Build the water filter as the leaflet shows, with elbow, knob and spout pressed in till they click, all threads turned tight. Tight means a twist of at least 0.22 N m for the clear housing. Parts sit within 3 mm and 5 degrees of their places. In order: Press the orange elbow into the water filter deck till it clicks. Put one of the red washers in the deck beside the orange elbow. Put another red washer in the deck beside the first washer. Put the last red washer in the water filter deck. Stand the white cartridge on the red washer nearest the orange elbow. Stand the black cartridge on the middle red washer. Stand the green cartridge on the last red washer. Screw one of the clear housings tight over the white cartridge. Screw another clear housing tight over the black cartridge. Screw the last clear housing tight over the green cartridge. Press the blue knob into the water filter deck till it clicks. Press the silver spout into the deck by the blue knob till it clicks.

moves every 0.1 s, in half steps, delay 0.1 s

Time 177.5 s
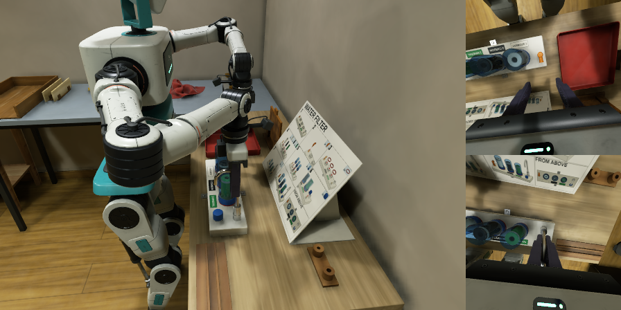C531 R504631413501600500511500401009e464559349 L510628494501600501492500600066e496547566

R499498501500500500531
hold
R499500501
R500500500
hold
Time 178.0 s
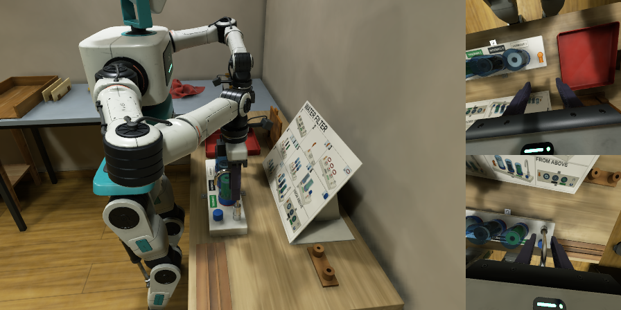C531 R504631413501600500511500401040e464559349 L510628494501600500492500600066e496547566

hold
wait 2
R500476500
R500448500
R499426499
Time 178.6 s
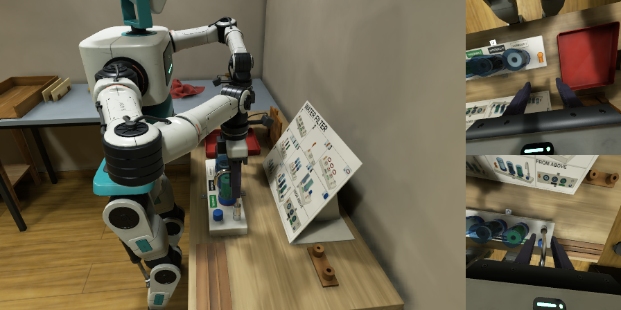C531 R504627413501600500511500401040e464559349 L510628494501600501492500600066e496547566

R499414499
R500416497
R500428492
R498446469
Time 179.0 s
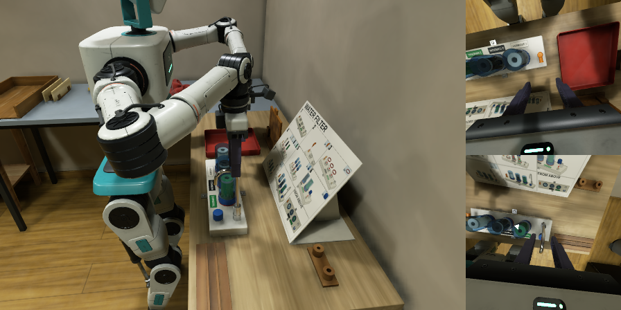C531 R504607412501600500511500401040e465554349 L510628494501600500492500600066e496547566

R494462442
R492472422
R490476418
R492482431
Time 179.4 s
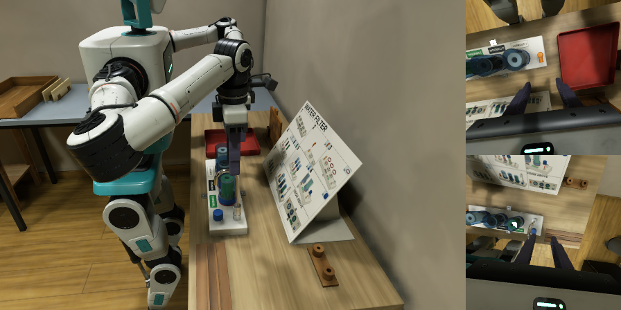C531 R502601399501600501511501401040e456555346 L510628494501600500492500600066e496547566

R494488450
R498494474
hold
hold
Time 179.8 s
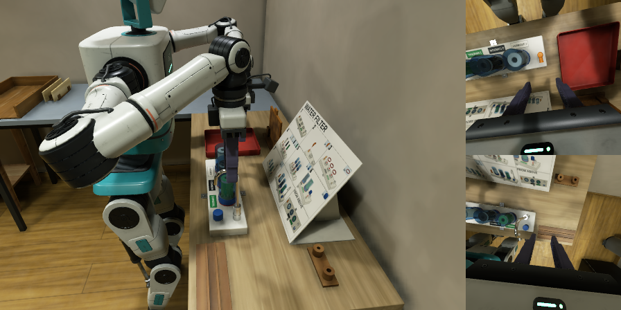C531 R501598390501600501512501401040e447556344 L510628494501600500492500600066e496547566

hold
hold
hold
hold
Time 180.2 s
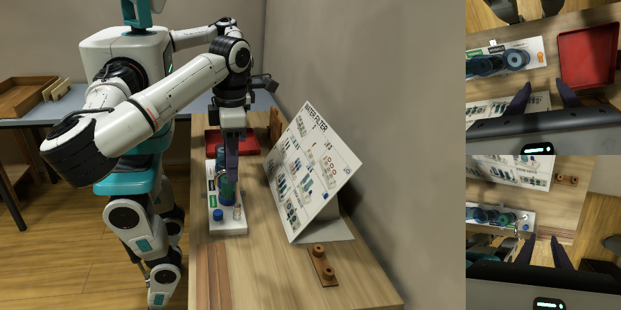C531 R501598390501600500511500401040e447556344 L510628494501600500492500600066e496547566

hold
hold
hold
hold
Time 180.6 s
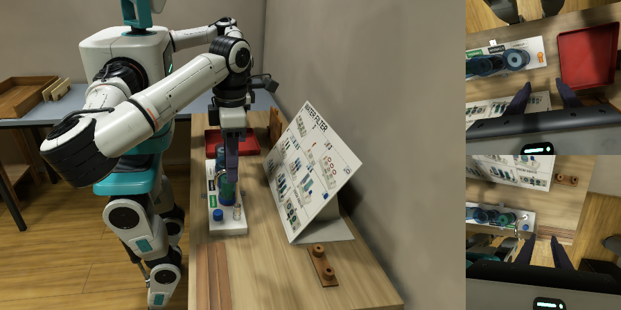C531 R501598390500600500511500401040e447556344 L510628494501600500492500600066e496547566

done
